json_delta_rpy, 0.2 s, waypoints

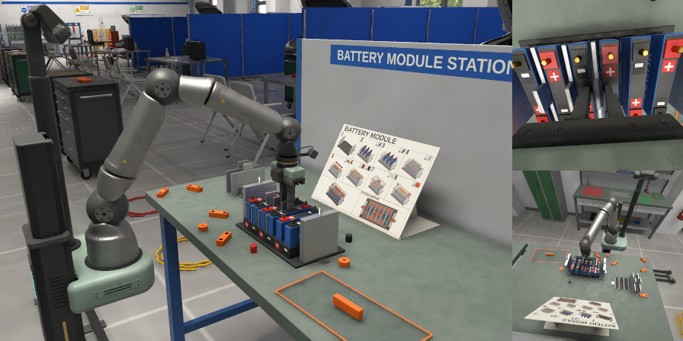R 509 -225 115, 0 0 -100, -1 -100 0, 22. Base. Camera -237 -1271 634, 50 81 -31, 85 -53 -2

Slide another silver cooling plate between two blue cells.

{"arm": {"position": {"x": 0.0, "y": 0.0, "z": 6.0}, "rotation": {"roll": 0.0, "pitch": -0.1, "yaw": 0.0}}, "base": {"forward": 0.0, "left": -0.2, "turn_left": 0.0}}
